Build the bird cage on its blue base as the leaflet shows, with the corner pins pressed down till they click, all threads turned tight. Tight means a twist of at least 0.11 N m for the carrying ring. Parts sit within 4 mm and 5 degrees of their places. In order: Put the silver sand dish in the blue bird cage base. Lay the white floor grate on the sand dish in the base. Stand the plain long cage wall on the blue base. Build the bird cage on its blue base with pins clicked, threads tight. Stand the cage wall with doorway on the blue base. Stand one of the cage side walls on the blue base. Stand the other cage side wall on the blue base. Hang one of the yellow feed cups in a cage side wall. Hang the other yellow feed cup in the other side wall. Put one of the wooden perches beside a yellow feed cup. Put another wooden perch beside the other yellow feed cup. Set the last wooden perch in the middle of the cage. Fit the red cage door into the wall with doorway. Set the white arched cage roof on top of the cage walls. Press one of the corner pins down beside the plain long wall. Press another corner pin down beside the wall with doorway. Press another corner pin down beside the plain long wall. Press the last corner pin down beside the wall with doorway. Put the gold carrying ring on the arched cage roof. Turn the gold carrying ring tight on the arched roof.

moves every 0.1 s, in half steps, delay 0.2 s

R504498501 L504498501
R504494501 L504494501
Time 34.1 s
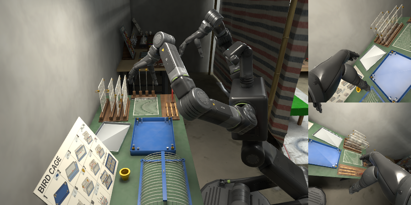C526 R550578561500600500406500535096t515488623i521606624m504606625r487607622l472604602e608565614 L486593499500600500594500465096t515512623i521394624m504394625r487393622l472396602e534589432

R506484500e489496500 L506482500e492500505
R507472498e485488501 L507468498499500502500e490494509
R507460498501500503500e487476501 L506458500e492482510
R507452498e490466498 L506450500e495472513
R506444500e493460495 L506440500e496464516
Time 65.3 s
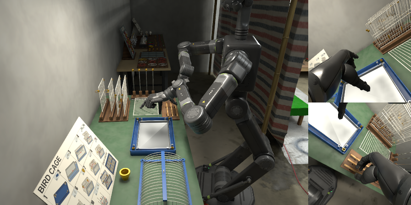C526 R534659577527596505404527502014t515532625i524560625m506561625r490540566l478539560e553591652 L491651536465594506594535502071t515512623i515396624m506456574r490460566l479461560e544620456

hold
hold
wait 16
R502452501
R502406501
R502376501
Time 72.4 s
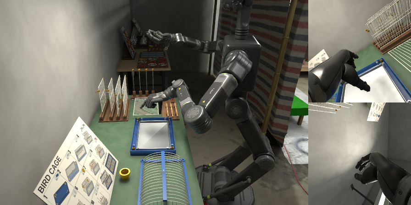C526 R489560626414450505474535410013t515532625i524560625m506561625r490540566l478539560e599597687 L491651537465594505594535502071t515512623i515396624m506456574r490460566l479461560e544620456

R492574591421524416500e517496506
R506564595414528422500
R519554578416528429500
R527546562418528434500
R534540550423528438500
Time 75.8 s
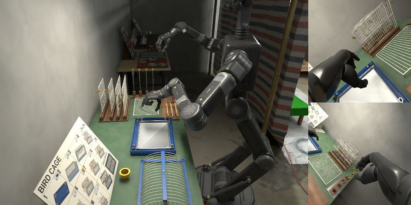C526 R510592656469594485415466459013t515532625i524560625m506561625r490540566l478539560e610592690 L489652549471595508592530474046t515494622i515410626m506456574r490460566l479461560e541619460

L490506558492540493500t501496493i501511483e466480527
L490506560492542493500t500493497i500505502m500500499r500500499l500500499e464478531
L490506560491540495500t500498497i499498501m500501500r500499500l501500500e465478536
L490504560493540495500t499498501i500502498m500501500
L490504560494540493500t500492500i502513490m500500498r500500498l500500499
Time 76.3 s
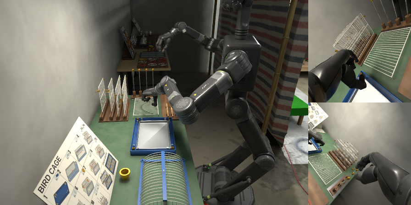C526 R510592656469594485415466459013t515532625i524560625m506561625r490540566l478539560e610592690 L486655566481598510577521440028t516482607i515421616m506456574r490460566l479461559e531614469

L490506558492540493500t500501500i500500495m500499500r500501500l500501500
L491504561492540493500t501498498i500498502
L491504561491540495500t500506500i499494500r500500501l500500501
L491504561493540495500t500503500
L490506558494540493500
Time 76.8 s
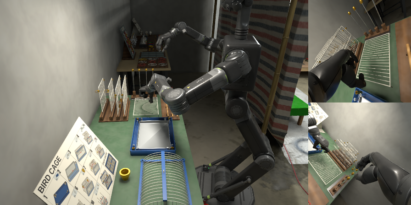C526 R510592656469594485415466459013t515532625i524560625m506561625r490540566l478539560e610592690 L484656582490599507553512416026t516480607i516423610m506456574r490460566l479461559e523608482

L490506558492540493500
L490506560491542495500
L491504561491542495500
L491504561493540495500
L493504557493538495500
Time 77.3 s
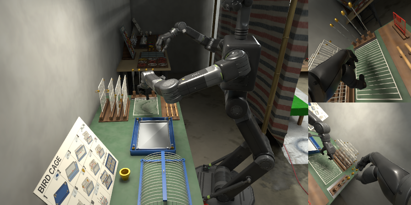C526 R510592656469594485415466459013t515532625i524560625m506561625r490540566l478539560e610592690 L482658596496600503524504403029t516483607i516423608m506456574r490460566l479461560e518605497

L496502537497526497500
hold
hold
hold
hold
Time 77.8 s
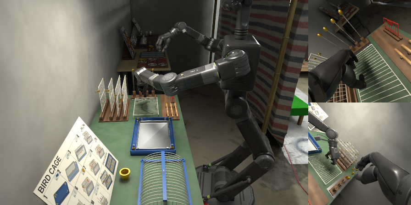C526 R510592656469594485415466459013t515532625i524560625m506561625r490540566l478539560e610592690 L481659606500600500503500400029t516483607i516423608m506456574r490460566l479461560e519603515

hold
hold
hold
hold
L502498494
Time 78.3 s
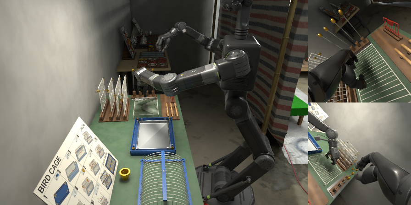C526 R510592656469594485415466459013t515532625i524560625m506561625r490540566l478539560e610592690 L480659605500600500503500400029t516483607i516423608m506456574r490460566l479461560e519604515

hold
hold
L501498496
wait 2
L501530496
L501562496
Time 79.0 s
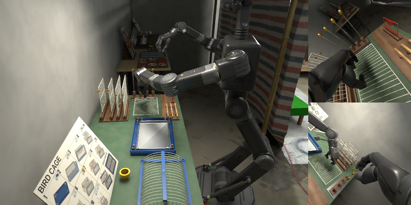C526 R510592656469594485415466459013t515532625i524560625m506561625r490540566l478539560e610592690 L481659605500600500503500400029t516483607i516423608m506456574r490460566l479461560e519604514

L501578496
L501566498
L501550498
L501536496
L501528498
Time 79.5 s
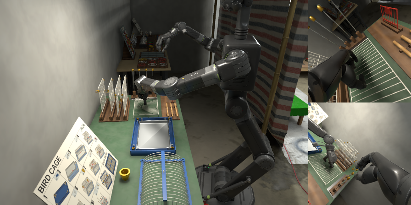C526 R510592656469594485415466459013t515532625i524560625m506561625r490540566l478539560e610592690 L480674604500600500503500400029t516483607i516423608m506456574r490460566l479461560e522610518

L501526496
L503516499
hold
hold
Lt500501500
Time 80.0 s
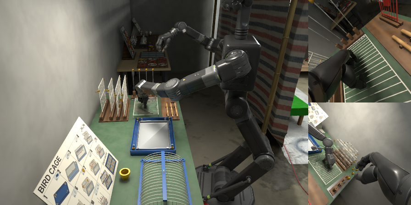C526 R510592656469594485415466459013t515532625i524560625m506561625r490540566l478539560e610592690 L480680605500600500503500400028t516483607i516423608m506456574r490460566l479461560e524613521

Lt501494500i501505500
hold
Lt501495500i501505500
L501500496500500500500t500502500i500501500
Lt500499499i500503499m500500499l500500499
Lt500496499i500505498m500500497r500500497l501500497
Lt500494499i501507498
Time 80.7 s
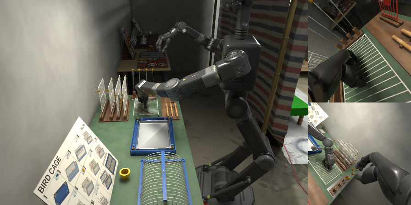C526 R510592656469594485415466459013t515532625i524560625m506561625r490540566l478539560e610592690 L480680605500600500503500400024t516480607i517427608m506456574r490460566l478461560e524613521

L502500494m500500497r500500497
Lt501493498i502508497m500500497r500500497l501500498e496494499
Lt501492498m500500497r500500497l501500498
Li501508498m500500497r500500497l500500498
Lm500500497r500500497l500500498
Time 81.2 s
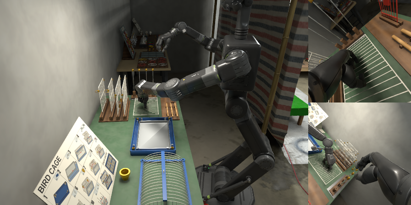C526 R510592656469594485415466459013t515532625i524560625m506561625r490540566l478539560e610592690 L480680604500600499503500400023t516480607i517428608m506456569r490460562l479461556e524612521

hold
Lm500500497r500499497l500499498
hold
L501498496m500500497l500499498
L501490496
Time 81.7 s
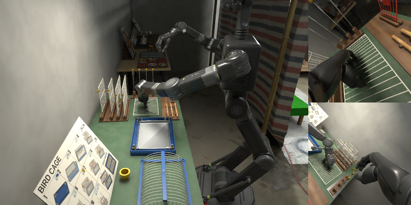C526 R510592656469594485415466459013t515532625i524560625m506561625r490540566l478539560e610592690 L480680604500600500503500400023t516480607i517428608m506456565r491460558l479460553e524612521

L501480498m500499499r499499499l500499499
L500460500
L503446499
L503434497r500498499l500499500
L501434496
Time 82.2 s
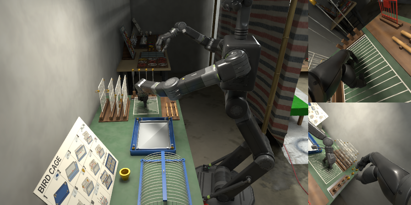C526 R510592656469594485415466459013t515532625i524560625m506561625r490540566l478539560e610592690 L480676605500600500503500400024t517480607i517428608m506455563r490459556l478459551e522610518

L501454498
L501478498
hold
hold
hold
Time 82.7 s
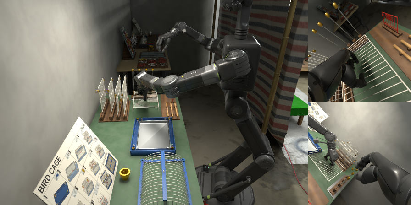C526 R510592656469594485415466459013t515532625i524560625m506561625r490540566l478539560e610592690 L480665604500600500503500400024t517480607i517428608m506455563r490457556l478458551e520606516

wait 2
L506474474
L511454449
L514458415500502500500e487484407
L518482398e497492398
L520496388
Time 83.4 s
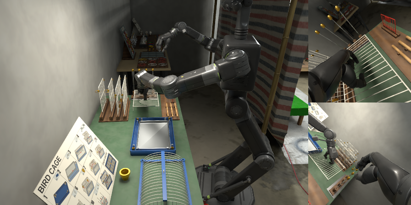C526 R510592656469594485415466459013t515532625i524560625m506561625r490540566l478539560e610592690 L481660599499600500503500400024t517480607i517428608m506455563r490457556l478458551e518604505

L522498388
L520498388499502497500
L519498389
L520498388499502497500
L520498388501502498500e536488407
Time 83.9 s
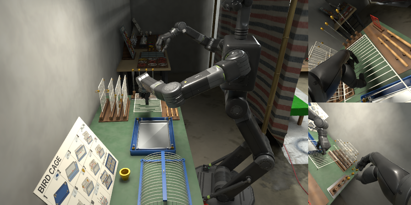C526 R510592656469594485415466459013t515532625i524560625m506561625r490540566l478539560e610592690 L486659572500600499501499400024t517480607i517428608m506455563r490457556l478458551e522604478

L521500386
L520500388501502498500
L522498388499502497500
L521496390499502497500
L521498390
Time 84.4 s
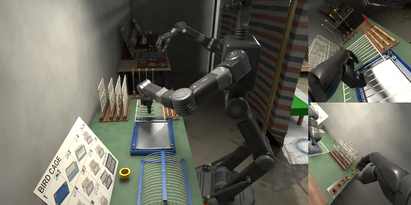C526 R510592656469594485415466459013t515532625i524560625m506561625r490540566l478539560e610592690 L490659544501600500500500400024t517480607i517428608m506455563r490457556l478458551e533601456

L517504395501502498500
L514524420
L509544448
L507538477e507502494
L501516492t499492497
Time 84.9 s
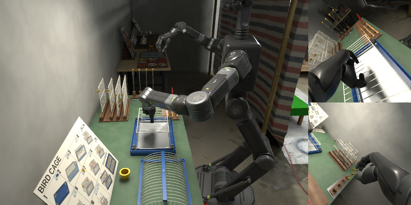C526 R510592656469594485415466459013t515532625i524560625m506561625r490540566l478539560e610592690 L494662521502600500499500400024t517480607i517428608m506455563r490457556l478458551e544599443

hold
hold
hold
L503498499
hold
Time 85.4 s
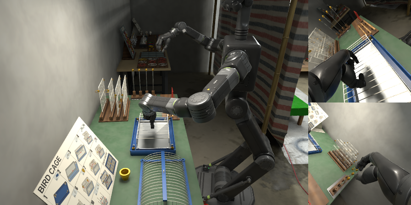C526 R510592656469594485415466459013t515532625i524560625m506561625r490540566l478539560e610592690 L494666519502600500499500400024t516480607i517428608m506455563r490457556l478458551e544599443

hold
hold
hold
L501498503
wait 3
L501518498500502500500
L499538497
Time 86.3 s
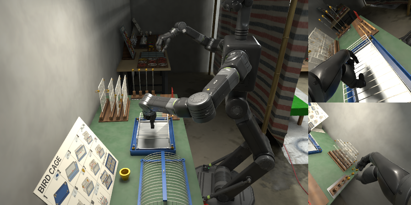C526 R510592656469594485415466459013t515532625i524560625m506561625r490540566l478539560e610592690 L494666519502600500499500400024t516480607i517428608m506455563r490457556l478458551e544599443

L501544498
L501538498
L503534499
L503530499
L502518501t500494498i501507497
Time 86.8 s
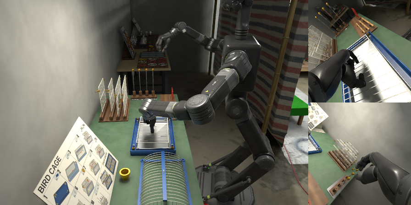C526 R510592656469594485415466459013t515532625i524560625m506561625r490540566l478539560e610592690 L494675519502600500498500400023t516480607i516428608m506455563r490457556l478458551e543603445

Lt500496499i501505499m500500501r500501501l501501501
L501502498m500501502r500501502l501501502
hold
Lt500494498i501507498
hold
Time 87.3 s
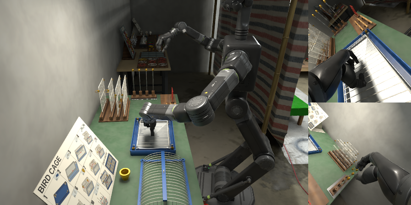C526 R510592656469594485415466459013t515532625i524560625m506561625r490540566l478539560e610592690 L494678519502600500498500400023t516480607i517428608m506456564r490458557l479459552e543604446

Lt500493497i501508497m500499499r500499499l500500499
L501500498t500496499i501504499
Lt501500500i501500500m500501500r500501500l500500501
Lt500501500i500499500m500501501r500501501l500500501
Lt500502500i500498500
Lt498503500i499497500
Lt499504500
Lt499504501i500498500
Lt499504501i500498500
L501492498
L501476498t499504500
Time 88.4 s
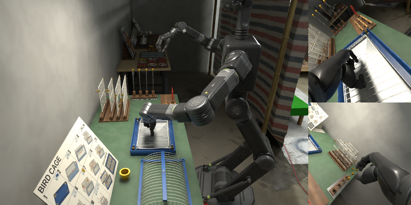C526 R510592656469594485415466459013t515532625i524560625m506561625r490540566l478539560e610592690 L494678519502600499498500400027t515483607i517424608m506456565r490458558l478459553e543604446

L501456498
L502438501t501499499m500500504r500500502l500500502
L502426501t502497499m500500506r500502503l500500503
L502418501m500500506r500503504l501502505
L502430501m500500505r500502504l501502503
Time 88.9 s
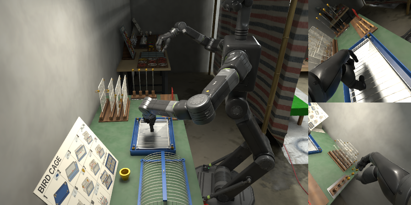C526 R510592656469594485415466459013t515532625i524560625m506561625r490540566l478539560e610592690 L494667519502600500498500400029t515484607i516423608m506456569r490459560l478459555e544600443

L501460498r500500502l501501503
Lm500500502r500500502
hold
Lm500500501r500500502l500500501
L502498501r500499501
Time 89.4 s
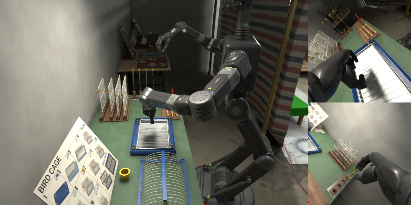C526 R510592656469594485415466459013t515532625i524560625m506561625r490540566l478539560e610592690 L494658519502600500498500400028t516483606i516423608m506456574r490461564l479461559e544597442

Lr500499501
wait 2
Rt500499500i500503501
Rt500490502i500514503m499493494
Rt500474502i499530502m499482476
Rt500463499i496537498m500483460
Rt500466496i492531495m501491462
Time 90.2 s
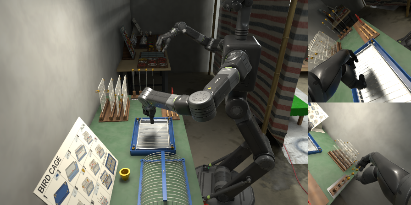C526 R510592656469594485415466459026t515522627i524575628m505552617r490540566l478539560e610592690 L494658519502600500498500400028t516483606i516423608m506456574r490460566l479461560e544597442

Rt500478496i494517496m501500475
Ri495507498m500501488
hold
Rm500500498
R501508486504496506500t500511502i499495502 L494476498504494501500e503484493
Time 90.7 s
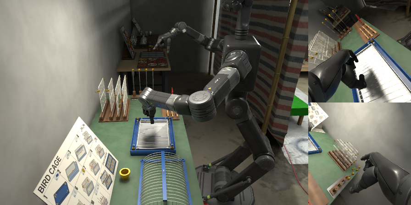C526 R510592656469594485415466459072t515488623i515606624m506543575r490540566l478539560e610592690 L494658519502600500498500400028t516483606i516423608m506456574r490460566l479461560e544597442

R498524461513490516500t500516502i500489502 L483434494509482504500
R495538440521484523500t500515499i500489501 L474398490512472507500
R494544431524482526500t500510494i500488497 L471386491515470506500
R493546429524482526500t500509487i500489491 L471386491517470506500
R493546431523482528500t501511484i501487484 L469388490517468506500
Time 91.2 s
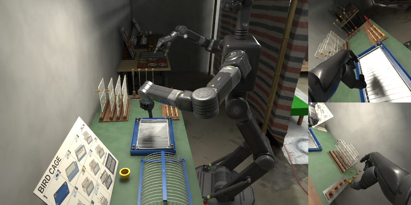C526 R508598647458591493424461447048t515505623i515592625m506543574r490540566l478539560e611596690 L490642518498600507513507401028t516483606i516423608m506456574r490460566l479461560e547591438

R491546434521482528500t500505491i501490486 L469388490517468506500
R489546436522482526500t500505494i500497493 L471386493517470506500
R484546440522484526500t500502499i500500501 L471388493517470506500
R479544445524484526500t501508498i501494500m500500498r500501498l501501498 L471388493517470506500e507470492
R475546448524482526500t500501500i500499499m500501500r500501500l501500500 L471388493517468506500
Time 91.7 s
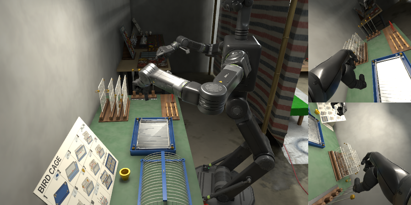C526 R504610631439579503443459429031t516516608i516579610m506543574r490540566l478539560e609605687 L481614516489597520538523410028t516483606i516423608m506456574r490460566l479461560e551584434

R472544451524482526500t500505499i501494497m500500498r500500498l500500499 L472388494515468506500
R466544455523482528500t500497499i500503498m500500501r500500501l500500501 L478412496513476505500
R462544460521482528500i500502499 L488452498507488505500
R457544462522482526500
R451542466524484526500 L502496501
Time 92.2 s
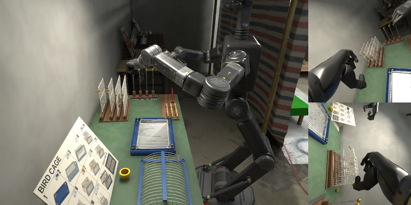C526 R496620619422562507464464414027t516518607i516576608m506543574r490540566l479539559e603615681 L475592515480594528555534423028t516483606i516423608m506456574r490460566l479461560e551579434

R445542470523484528500 L502498501500500500500
R444542474523482528500
R441542475522482526500
R439540474522482526500
R439542474524482526500
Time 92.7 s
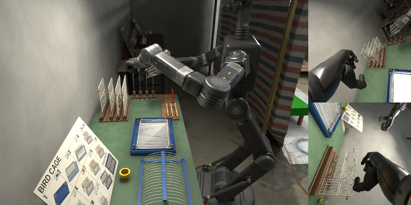C526 R483629612410544505482475405029t516516607i516577608m506544574r490541566l479539560e595618676 L475592515480594528555534424028t516483606i516423608m506456574r490460566l479461560e551579433

R438542476524484526500
R439542481522484526500
R439542481522482526500
R453530484520486521500
R478516489511492511500
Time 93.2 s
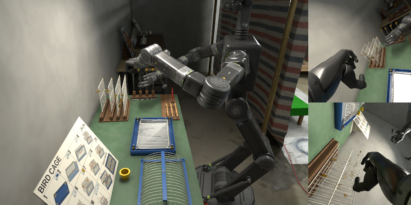C526 R465640605402520497502495400029t516516607i516577608m506544574r490541566l479539560e572602670 L475592515480594527555534424028t516483606i516423608m506456574r490460566l479461560e551579433

hold
hold
hold
hold
hold
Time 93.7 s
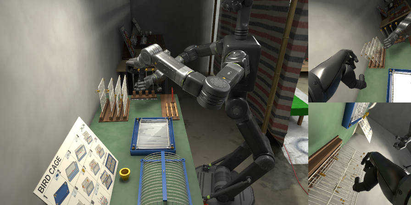C526 R462642603401516495505500400029t516516607i516577608m506544574r490541566l479539560e568601667 L475592515480594528555534424028t516483606i516423608m506456574r490460566l479461560e551579433

hold
hold
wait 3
R503498503 L503496503
R504498506 L505496504
hold
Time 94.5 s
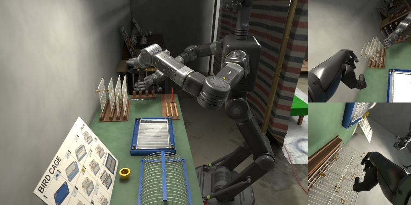C526 R462643603401516495505500400029t516516607i516577608m506544574r490541566l479539560e568601667 L475592515480594528555534424028t516483606i516423608m506456574r490460566l479461560e551579433

hold
hold
R466498500
R431496497501500498500
R418494496
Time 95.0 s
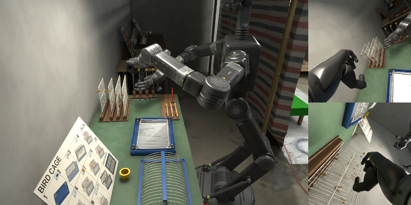C526 R462643604401516495505500400029t516516607i516577608m506544574r490541566l479539560e567600666 L475592515480594528555534424028t516483606i516423608m506456574r490460566l479461560e551579433

R428494498501500498500
R447496499
R466494500
R485496501500500500500
hold
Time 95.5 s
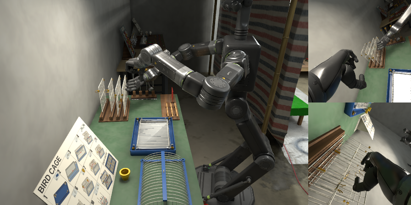C526 R444642603402517494506500400029t516516607i516577608m506544574r490541566l479539560e554595652 L475592515480594528555534424028t516483606i516423608m506456574r490460566l479461560e551579433

R497496501
hold
Rt499500500
Rt500502500i500497500
Rt500505499i500495500
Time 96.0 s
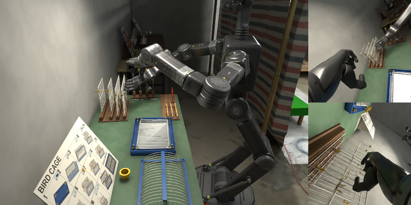C526 R443642603402517494506500400029t516516607i516577607m506544574r490541566l479539560e553595651 L475592515480594528555534424028t516483606i516423608m506456574r490460566l479461560e551579434

Rt500505500
Rt500503500i500495500
Rt500499500i501495500
Rt499500500i500499500
Rt500503499i501497499m500500498r500500499l500500499
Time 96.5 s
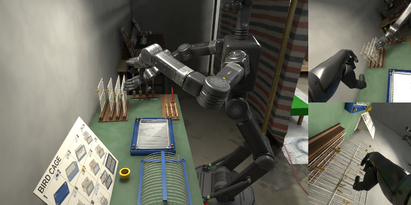C526 R442642603402517494506500400024t516519607i517572608m506544574r490541566l479539560e553595651 L475592515480594528555534424028t516483606i516423608m506456574r490460566l479461560e551579433

Rt500507499i501496498m500500497r500500497l500500497
Ri501495498m500500497l501500497
Rt500507498i501493498m500500497r500500497
Rm500500497r500500497l501501498
Rm500500497l500500498
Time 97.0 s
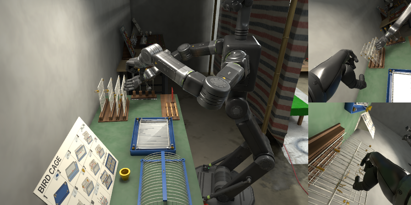C526 R442642603402517494506500400023t517520607i517572608m506544571r490541563l479539557e553595651 L475592515480594528555534424028t516483606i516423608m506456574r490460566l479461560e551579433

Rm500500497r500500497l500500498
Rt500506498m500500497r500500497l500500498
hold
Rm500500497r500501497l500501498
R502492501
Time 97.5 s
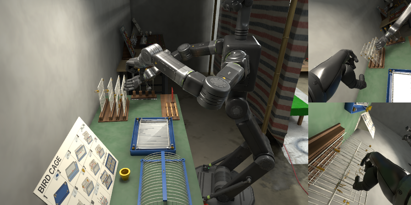C526 R442642603402517494506500400023t517520607i517572608m506544566r490540559l479540553e553595651 L475592515480594528555534424028t516483606i516423608m506456574r490460566l479461560e551579433

R502480501
R502458501m500501498r499501499l500501499e500466511
R502428501
R504426501
R506458500r500501499
hold
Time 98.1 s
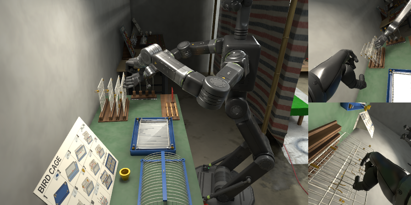C526 R442633603402517494506500400024t517520607i517572608m506545563r490542557l478542551e554587654 L475592515480594528555534424028t516483606i516423608m506456574r490460566l479461560e552579433

hold
hold
hold
R504498501
hold
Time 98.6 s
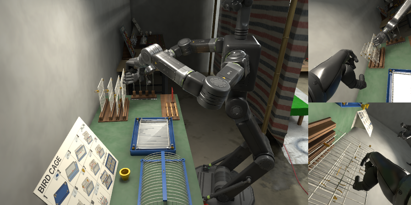C526 R442630603402517494506500400024t517520607i517572608m506545563r490543556l478542551e554586655 L475592515480594528555534424028t516483606i516423608m506456574r490460566l479461560e551579433

hold
hold
R502452501 L470486506503494514500t500501500
R502406501500498500500 L441476509506490530500
R501376503500496500500 L424470513509488538500
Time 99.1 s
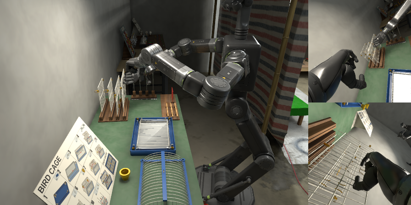C526 R442630603402517494506500400024t517520607i517572608m506545563r490543556l478542551e554585655 L475592515479594528555535424028t516483606i516423608m506456574r490460566l479461560e551579434

R505380504 L424470513508488540500
R504380501500496500500e509404499 L428470513508488542500
R503380503e507406492 L434468515508490542500
R502378501500496500500e508408484 L440466517509492542500
R502378501e511410478 L444464517508494542500
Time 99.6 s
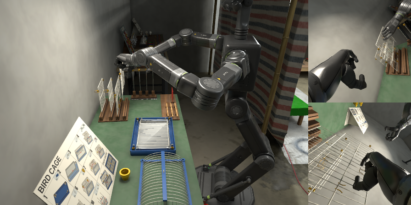C526 R442602603402517492508500400024t517520607i517572608m506545563r490543556l478542551e556563657 L455584518448580530547556432029t516484607i516423608m506456574r490460566l479461560e545582438

R502380501500498500500e513414473 L452464518507496543500
R503380503500498500500e514426475 L460462521505496543500
R504380501500496500500e513442477 L469466524505500543500
R506382502500496500500e511450478 L475466527503502542500
R513392494500490500500e510460480 L482468530502504544500
